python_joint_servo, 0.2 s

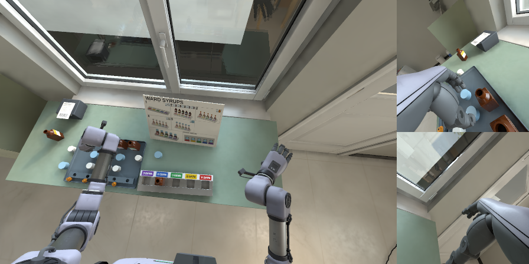R joints -26 7 135 139 58 -140, 390 -304 244, 37 -38 -85, 75 -42 52, 96, tips 15 -12 123, 26 105 124, 5 106 125, -16 106 122, -40 102 103. L joints 0 27 86 -10 -87 91, 392 555 142, 0 0 -100, 1 -100 0, 58, tips 15 -10 124, 24 -83 126, 5 -83 125, -11 -41 66, -27 -38 59. Torso joints 609. Base. Camera 216 6 916, 36 4 -93, 10 -99 0
right.servo_j([-0.448, 0.126, 2.353, 2.431, 1.006, -2.436])
right.gripper.move(0.096)
right.move_thumb(0.015, -0.012, 0.123)
right.move_index(0.026, 0.105, 0.124)
right.move_middle(0.005, 0.106, 0.125)
right.move_ring(-0.016, 0.106, 0.122)
right.move_little(-0.040, 0.102, 0.103)
left.servo_j([0.001, 0.468, 1.506, -0.178, -1.511, 1.587])
left.gripper.move(0.058)
left.move_thumb(0.015, -0.010, 0.124)
left.move_index(0.024, -0.083, 0.126)
left.move_middle(0.005, -0.083, 0.125)
left.move_ring(-0.011, -0.041, 0.066)
left.move_little(-0.027, -0.038, 0.059)
torso.move(0.609)
base.move(0.000, 0.000, 0.000)

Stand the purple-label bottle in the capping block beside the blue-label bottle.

right.servo_j([-0.449, 0.127, 2.354, 2.431, 1.006, -2.436])
left.servo_j([0.079, 0.447, 1.397, -0.200, -1.461, 1.556])
left.move_ring(-0.012, -0.041, 0.066)
